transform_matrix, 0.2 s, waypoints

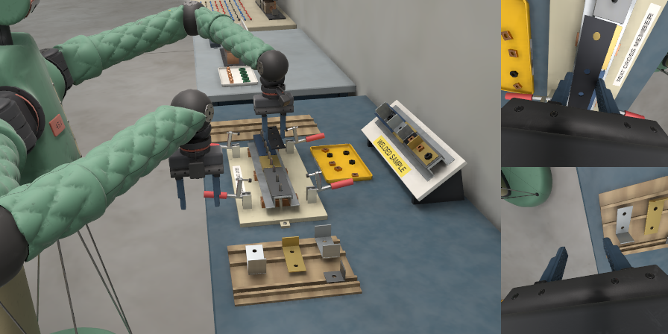R 507 -360 171, 0 -1 -100, 100 0 0, 62. L 738 83 132, 0 0 -100, -100 0 0, 40. Base. Camera 518 -1413 748, 9 90 -43, 99 -11 -4
right matrix: 0.000 1.000 0.002 0.507 1.000 0.000 -0.006 -0.360 -0.006 0.002 -1.000 0.171; gripper: 0.062
left matrix: -0.001 -1.000 -0.003 0.738 -1.000 0.001 0.000 0.083 0.000 0.003 -1.000 0.132; gripper: 0.040
base: 0.000 0.000 0.000

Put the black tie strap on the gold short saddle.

right matrix: 0.000 1.000 0.003 0.507 1.000 0.000 -0.007 -0.361 -0.007 0.003 -1.000 0.171
left matrix: -0.002 -1.000 -0.004 0.721 -1.000 0.002 -0.003 0.040 0.003 0.004 -1.000 0.128; gripper: 0.030
